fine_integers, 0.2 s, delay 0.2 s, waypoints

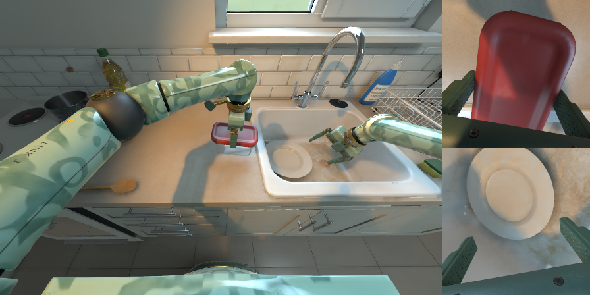R 543 -438 899, 34 24 -91, -72 -56 -42, 110. L 533 -51 1014, 9 2 -100, 99 -13 9, 97. Camera 137 -2 1390, 65 0 -76, -1 -100 0
54345,-43817,89854,-24647,12163,-2774,10975,53303,-5104,101407,23181,20450,1205,9748

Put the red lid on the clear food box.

51724,-43795,99397,-23809,11670,-3210,10975,52962,-6282,100650,23113,20361,1321,9600
